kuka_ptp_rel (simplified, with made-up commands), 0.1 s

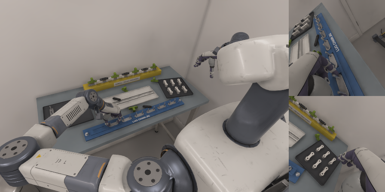R joints 43 77 -14 126 75 -92 38, 453 -360 255, 0 0 -100, 100 0 0, 96, tips 15 -12 123, 21 106 124, 4 106 125, -13 107 122, -28 104 102. L joints 76 50 -90 98 109 -58 -53, 500 152 30, -3 2 -100, 1 100 2, 27, tips 15 -17 125, 14 -75 126, 7 -44 67, -10 -41 60, -21 -40 54. Torso joints 682. Base. Camera -21 321 712, 62 -41 -67, -49 -87 8

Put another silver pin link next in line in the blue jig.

R: PTP_REL {A1 -0.05, A2 0.06, A3 0.04, A4 0.02, A5 0.03, A6 0.05, A7 0.01}
L: GRIP(34.1)
L: SET_thumb({thumb_x -0.1, thumb_y 2.1, thumb_z 0.1})
L: SET_index({index_x -0.1, index_y -2.8, index_z 0.0})
L: SET_middle({middle_x 0.0, middle_y 0.0, middle_z 1.6})
L: SET_little({little_x -0.2, little_y 0.0, little_z 1.1})
